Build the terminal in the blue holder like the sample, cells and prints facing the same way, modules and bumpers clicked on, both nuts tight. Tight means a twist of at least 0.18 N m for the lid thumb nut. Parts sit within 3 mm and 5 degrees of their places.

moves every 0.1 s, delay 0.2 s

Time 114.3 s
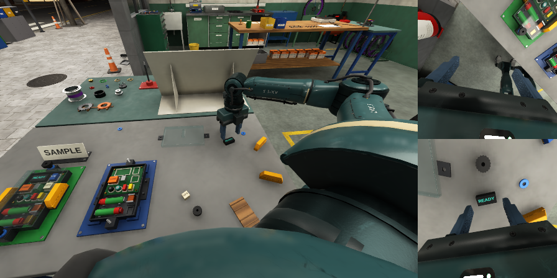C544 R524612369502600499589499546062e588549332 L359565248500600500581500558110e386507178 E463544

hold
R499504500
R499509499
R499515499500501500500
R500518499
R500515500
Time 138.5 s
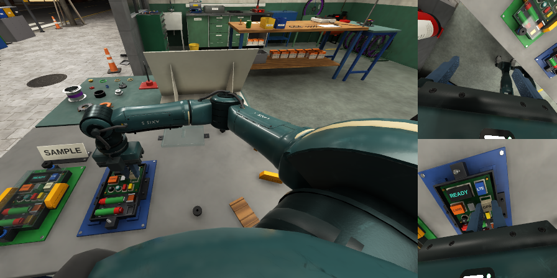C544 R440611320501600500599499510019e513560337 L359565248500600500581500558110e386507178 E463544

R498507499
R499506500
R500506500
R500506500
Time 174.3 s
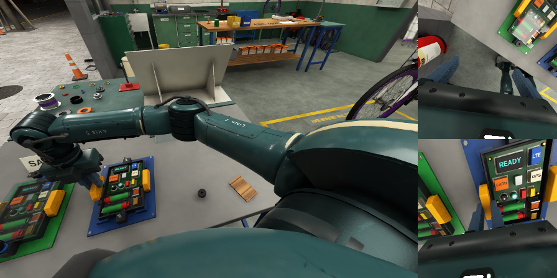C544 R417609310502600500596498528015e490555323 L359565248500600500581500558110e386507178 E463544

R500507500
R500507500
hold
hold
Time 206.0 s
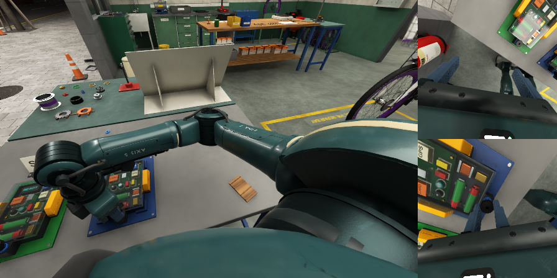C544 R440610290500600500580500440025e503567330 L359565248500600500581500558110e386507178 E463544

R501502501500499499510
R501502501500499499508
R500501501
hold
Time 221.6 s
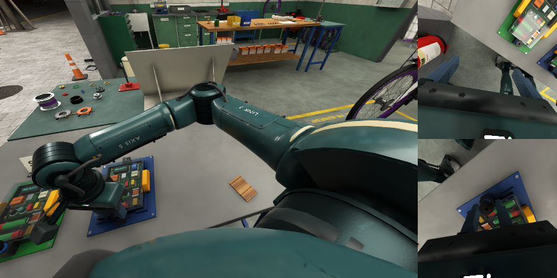C544 R440610290501600500400501494033e501551333 L359565248500600500581500558110e386507178 E463544

R500500500500440500500
R500499500500440500500
R500499500499440500500
R500500500499439500500
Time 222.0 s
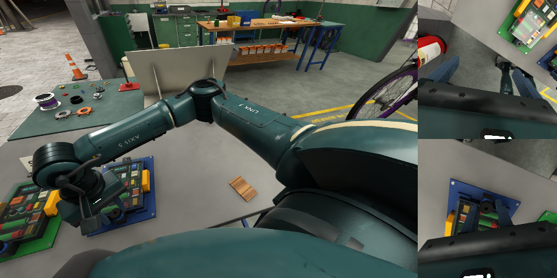C544 R440610290501600500442501419033e501549333 L359565248500600500581500558110e386507178 E463544

R499500500500443500467
R499500500500465500500
R500500500500487500500
hold
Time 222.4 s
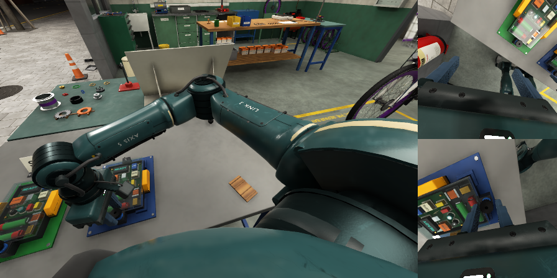C544 R440610290501600500525500403033e501547333 L359565248500600500581500558110e386507178 E463544

R501500499500504500500
R501501499500525500500
R501501499500547500500
R501501499500559500500
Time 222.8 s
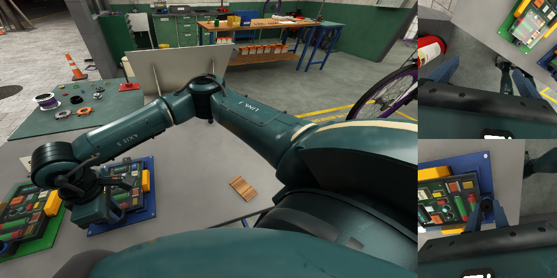C544 R440610290501600500534500406024e501547333 L360565248500600500581500558110e386507178 E463544

R501501499500561500500
R500501498500561500500
R500502498501561500500
R500502497500561500500
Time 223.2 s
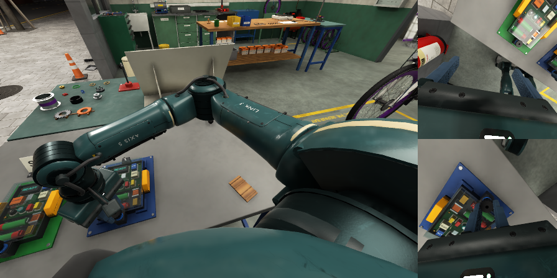C544 R440610290501600500459500409024e501548333 L359565248500600500581500558110e386507178 E463544

R500502497500561500500
R499502496500561500500
R499502496500561500500
R498502496499561500500
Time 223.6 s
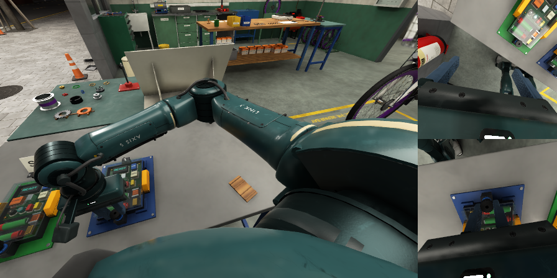C544 R440610291501600501403501474024e502550333 L359565248500600500581500558110e386507178 E463544

R498502496499561500500
R497502496500561500500e500511498
R497502497500561501500
R496502497500562501500
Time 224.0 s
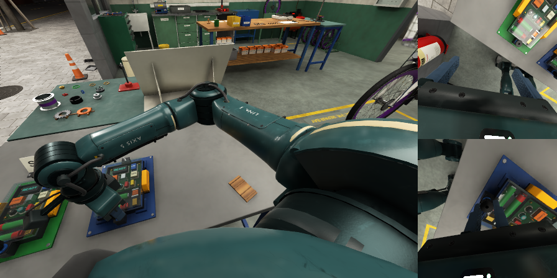C544 R440610290502600501419501559024e502552333 L359565248500600500581500558110e385507178 E463544

R496503498500561501500
R496503498500561502500
R496503499500562502500
R496503500501562501500
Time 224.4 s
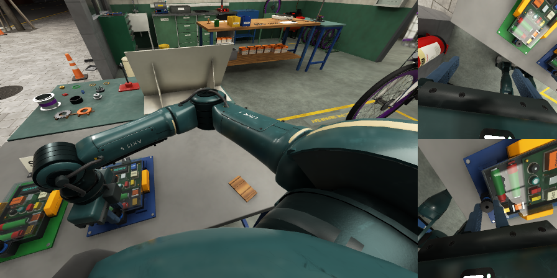C544 R441610290503600501495500600024e502556332 L359565248500600500581500558110e385507178 E463544

R496503500501562501500
R496503501501561501500
R497503501501561500500
R497503502501562500500
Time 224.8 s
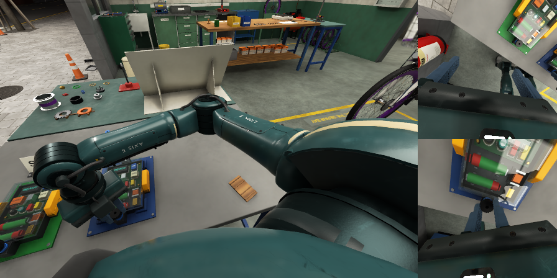C544 R441610290502600500575499567024e502559332 L359565248500600500581500558110e386507178 E463544

R498503502502562500500
R498503502502562500500
R499504502501558499500e500515494
R500504502500537500500
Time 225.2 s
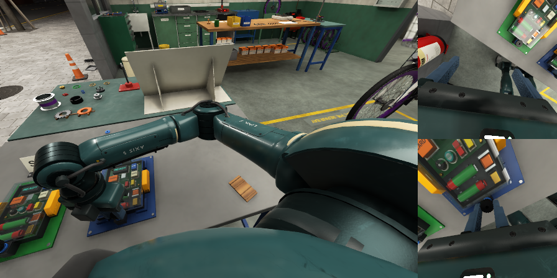C544 R440610289501600500599499484024e503563331 L359565248500600500581500558110e386507178 E463544

hold
hold
hold
R500504502500501499510
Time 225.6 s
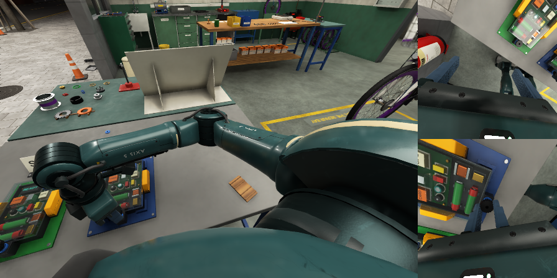C544 R440610289501600500576499435024e503567329 L359565248500600500581500558110e386507178 E463544

R500504502500501499509
R500503501
hold
R500501500500488500500
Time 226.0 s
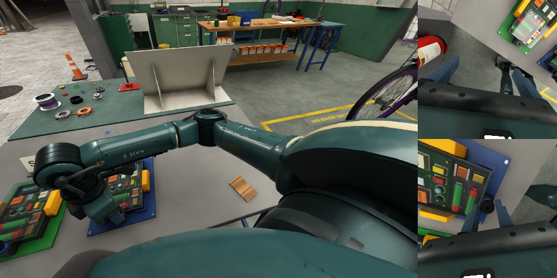C544 R440611290501600500576499435033e503567329 L359565248500600500581500558110e386507178 E463544

R500501499500465500500
R499500498500447500500
R499500498499442500500
R499500499499442500500
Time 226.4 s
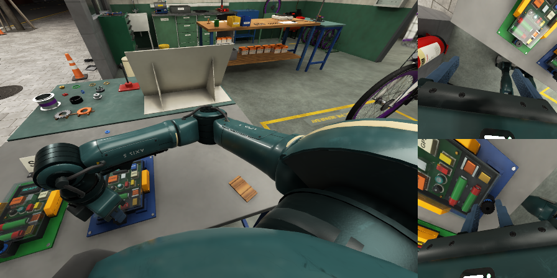C544 R440611290501600500593499463033e503566330 L359565248500600500581500558110e386507178 E463544

R500500500499442500500
R500500500500442500500
R500499500500442500500
R500499500499442500500
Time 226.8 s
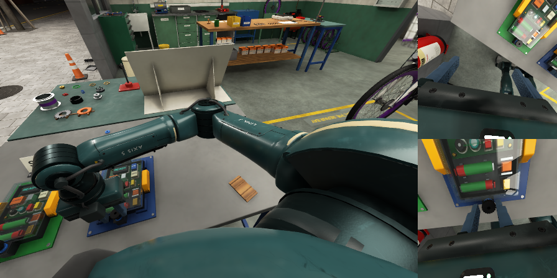C544 R440611289501600500588499547033e502561331 L359565248500600500581500558110e386507178 E463544

R500500500499442500500
R500500500499442501500
R500499500499442501500
R500499500500442500500
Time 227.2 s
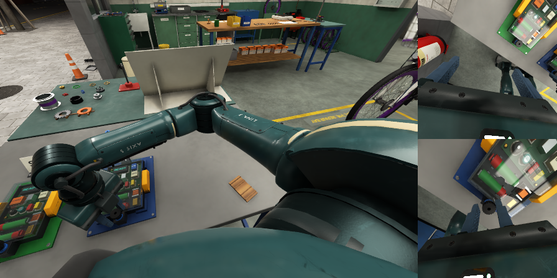C544 R440611289501600500522499598033e502557332 L359565248500600500581500558110e386507178 E463544

R500500500500442500500
R499500500499442500500
R500500501499442500500
R500500500500454500467
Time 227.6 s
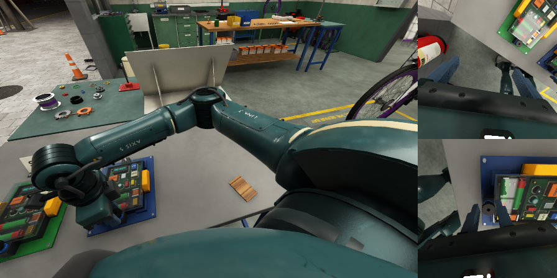C544 R440611289501600500441500581033e501554332 L359565248500600500581500558110e386507178 E463544

R500500500500477500500
hold
hold
hold
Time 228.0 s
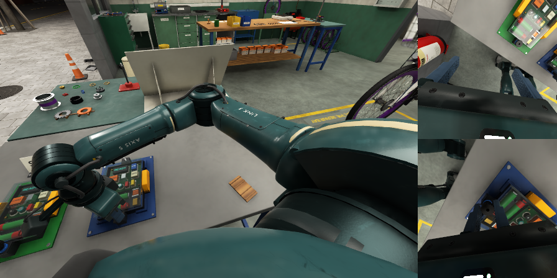C544 R440611289502600500408501540025e501552333 L359565248500600500581500558110e386507178 E463544

hold
R499500501500513500500
R499500501500535500500
R499501501501551500500
R500501500501556500500
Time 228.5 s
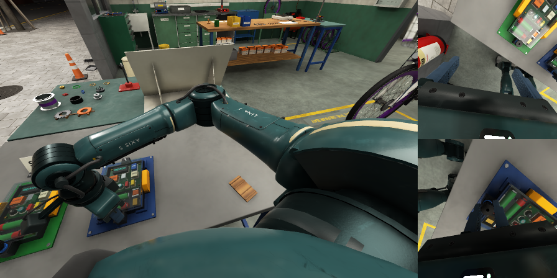C544 R440611289502600500415501552025e501552333 L359565248500600500581500558110e386507178 E463544

R500501500501557500500
R501501499501556500500
R501501499501556500500
R501502498501556500500
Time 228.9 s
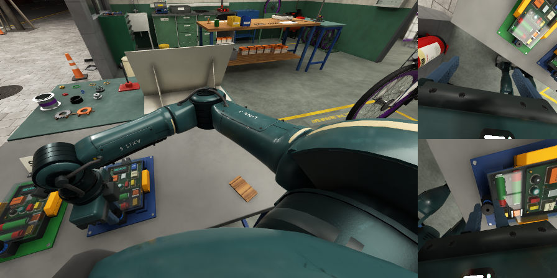C544 R440611290501600500480501598025e502554332 L359565248500600500581500558110e386507178 E463544

R501502498501556499500e500512497
R501502497500556499500
R501502496500556499500
R501502496500556499500
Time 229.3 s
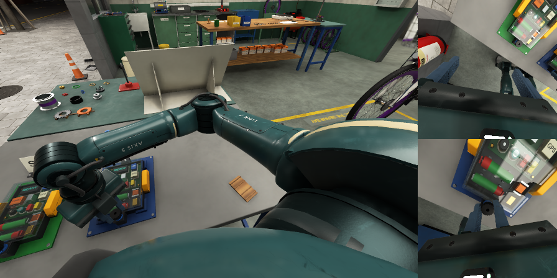C544 R440610290501600500559499581025e502558332 L359565248500600500581500558110e386507178 E463544

R500502495500557500500
R500502495500557500500
R499503495500545500500
R498503496499523500500
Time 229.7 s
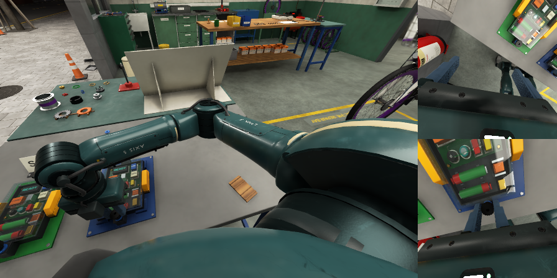C544 R440610290501600501599499511025e503562331 L359565248500600500581500558110e386507178 E463544

hold
hold
hold
R498503498499500500510
